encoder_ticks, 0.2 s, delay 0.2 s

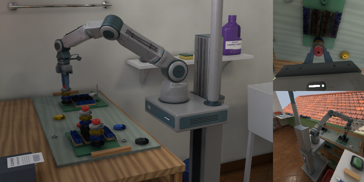R joints 7 51 -50 79 39 68 108, 548 -350 1018, -1 -1 -100, -19 98 -1, 32. Torso joints 576. Base. Camera 896 1451 1465, -38 -89 -26, -92 40 -2
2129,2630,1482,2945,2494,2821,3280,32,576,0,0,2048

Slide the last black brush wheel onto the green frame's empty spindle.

2129,2630,1481,2943,2494,2823,3286,44,576,0,0,2048
